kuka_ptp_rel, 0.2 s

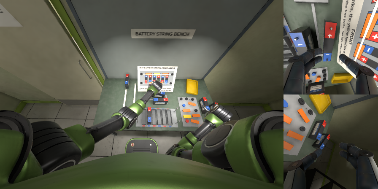R joints 50 -11 126 0 -99 0, 363 -557 1136, 53 -63 -56, 36 -43 83, 44, tips 0 -31 145, 12 30 147, -12 30 147. L joints -37 31 54 -24 -38 -133, 629 -176 1010, 14 -22 -96, 98 -11 17, 44, tips 0 31 145, 12 -30 147, -12 -30 147. Torso joints 845. Base. Head 0 60. Camera 99 -3 1834, 50 0 -87, 0 -100 0

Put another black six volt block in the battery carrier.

R: PTP_REL {A1 0.02, A2 -0.05, A3 0.06, A4 0.01, A5 0.00, A6 -0.01}
R: GRIP(43.9)
L: PTP_REL {A1 -0.09, A2 0.39, A3 -1.83, A4 -0.96, A5 1.29, A6 1.19}
L: GRIP(43.9)
